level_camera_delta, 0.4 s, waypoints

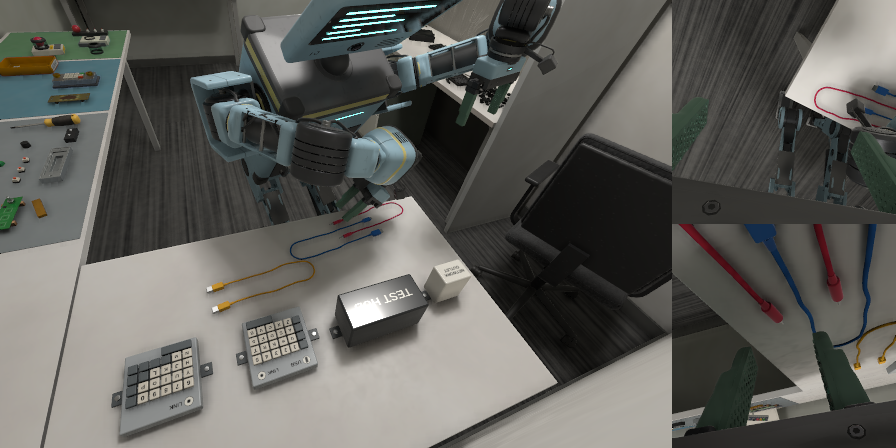R 67 577 599, -64 73 -24, 32 -3 -95, 44. L 356 317 677, 0 100 0, -81 0 -58, 110. Base. Camera 628, 6 73 69, 100 -8 0

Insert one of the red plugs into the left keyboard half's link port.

R497519503502497504500 L500500500
